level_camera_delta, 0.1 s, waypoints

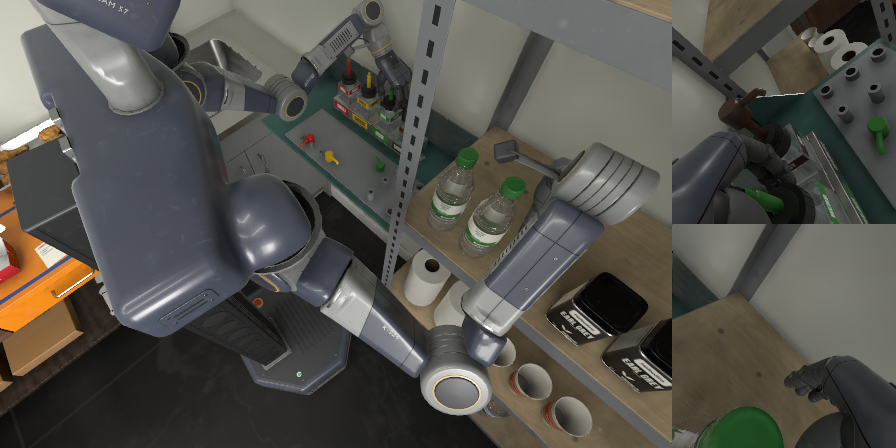R 315 514 309, 0 100 0, 58 0 81, 96, tips 15 -12 123, 21 106 124, 4 106 125, -13 107 122, -28 104 102. L 114 701 798, -1 100 0, -70 0 71, 38, tips 16 -20 124, 24 -73 125, 6 -74 125, -10 -43 56, -22 -42 51. Base. Camera 1744, -6 87 49, 100 7 0

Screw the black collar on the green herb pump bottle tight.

R501500500500501500500 L500499501500499500485t501480495i499510498m500510497r500500500l500500500 B500500500
